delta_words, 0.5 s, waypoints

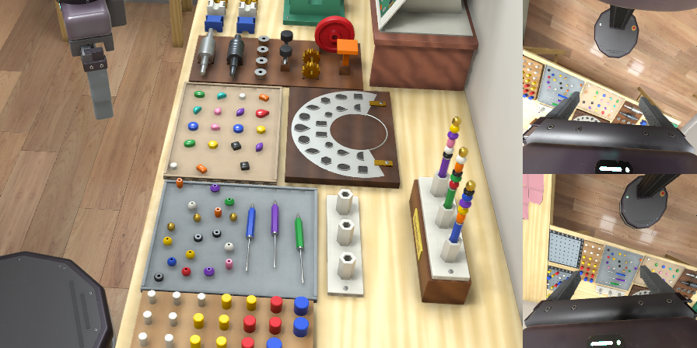R -193 526 714, 0 100 0, -31 0 95, 110. L -303 508 1057, 0 100 0, -31 0 95, 110. Base. Camera 922, 1 69 72, 100 -2 0

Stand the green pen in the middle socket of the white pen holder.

R right 6 down 1 away 3 tipaway 0 L right 6 down 1 away 3 tipaway 0 B534499574
